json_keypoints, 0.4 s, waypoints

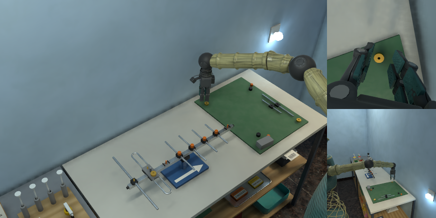R 975 -392 875, 0 0 -100, 68 -74 0, 38. Base. Camera 51 966 2231, 50 -55 -67, -74 -67 0
{"arm": {"points": [975.4, -392.0, 994.7, 955.2, -371.0, 874.8, 994.4, -413.6, 874.7]}, "base": [0.0, 0.0, 0.000]}

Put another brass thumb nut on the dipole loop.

{"arm": {"points": [975.6, -391.4, 951.0, 955.7, -370.5, 831.0, 994.8, -413.2, 831.0]}}
